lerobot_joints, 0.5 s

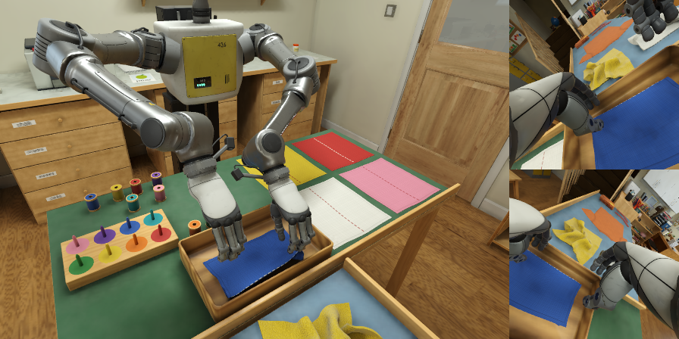R joints 91 61 -100 73 -94 41 -141, 773 -299 905, 0 0 -100, 100 -1 0, 56, tips 13 15 134, 25 86 135, 6 87 135, -11 87 131. L joints 89 7 -99 59 50 -57 92, 797 -143 835, 13 0 -99, -99 1 -13, 30, tips 15 -28 134, 25 -74 136, 7 -74 135, -11 -74 132. Torso joints 645. Base. Camera 1156 -494 1360, -69 47 -55, 55 84 4
{"right_j1.pos": 90.6, "right_j2.pos": 61.4, "right_j3.pos": -100.2, "right_j4.pos": 72.6, "right_j5.pos": -94.2, "right_j6.pos": 40.9, "right_j7.pos": -141.5, "right_grip.pos": 54, "right_thumb_x.pos": 12.7, "right_thumb_y.pos": 14.6, "right_thumb_z.pos": 134.1, "right_index_x.pos": 24.8, "right_index_y.pos": 86.4, "right_index_z.pos": 135.2, "right_middle_x.pos": 6.5, "right_middle_y.pos": 86.8, "right_middle_z.pos": 134.9, "right_ring_x.pos": -11.3, "right_ring_y.pos": 87.2, "right_ring_z.pos": 131.3, "left_j1.pos": 88.6, "left_j2.pos": 7.2, "left_j3.pos": -99.1, "left_j4.pos": 58.9, "left_j5.pos": 49.6, "left_j6.pos": -56.7, "left_j7.pos": 91.9, "left_grip.pos": 29, "left_thumb_x.pos": 14.8, "left_thumb_y.pos": -27.9, "left_thumb_z.pos": 134.4, "left_index_x.pos": 25.0, "left_index_y.pos": -73.7, "left_index_z.pos": 135.8, "left_middle_x.pos": 6.6, "left_middle_y.pos": -74.0, "left_middle_z.pos": 135.4, "left_ring_x.pos": -11.2, "left_ring_y.pos": -73.8, "left_ring_z.pos": 131.7, "t1.pos": 644.6, "forward.pos": 0.0, "left.pos": 0.0, "turn_left.pos": 0.0}

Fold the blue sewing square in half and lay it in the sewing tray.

{"right_j1.pos": 90.6, "right_j2.pos": 61.4, "right_j3.pos": -100.2, "right_j4.pos": 72.6, "right_j5.pos": -94.2, "right_j6.pos": 40.9, "right_j7.pos": -141.5, "right_grip.pos": 54, "right_thumb_x.pos": 12.5, "right_thumb_y.pos": 14.6, "right_thumb_z.pos": 134.1, "right_index_x.pos": 24.8, "right_index_y.pos": 86.5, "right_index_z.pos": 135.1, "right_middle_x.pos": 6.5, "right_middle_y.pos": 86.8, "right_middle_z.pos": 134.9, "right_ring_x.pos": -11.3, "right_ring_y.pos": 87.3, "right_ring_z.pos": 131.3, "left_j1.pos": 85.5, "left_j2.pos": 4.4, "left_j3.pos": -100.1, "left_j4.pos": 53.9, "left_j5.pos": 47.4, "left_j6.pos": -54.3, "left_j7.pos": 91.9, "left_grip.pos": 29, "left_thumb_x.pos": 15.2, "left_thumb_y.pos": -27.9, "left_thumb_z.pos": 134.4, "left_index_x.pos": 25.1, "left_index_y.pos": -73.7, "left_index_z.pos": 135.8, "left_middle_x.pos": 6.6, "left_middle_y.pos": -73.9, "left_middle_z.pos": 135.5, "left_ring_x.pos": -11.2, "left_ring_y.pos": -73.8, "left_ring_z.pos": 131.8, "t1.pos": 644.6, "forward.pos": 0.1, "left.pos": 0.1, "turn_left.pos": 0.0}
